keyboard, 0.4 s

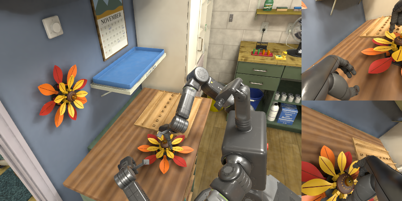R 28 822 771, 0 100 0, -51 -1 86, 70, tips 15 -12 123, 15 101 125, 6 43 75, -10 40 64, -21 39 59. L -138 857 620, 23 93 30, 45 17 -88, 26, tips 15 -26 124, 24 -68 126, 6 -67 125, -10 -40 66, -21 -39 60. Base. Camera 920, -4 57 82, 100 6 0

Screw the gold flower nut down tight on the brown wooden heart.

R> q19 x22 thumb 0 16 0 index 0 -18 -1 ring 0 0 2
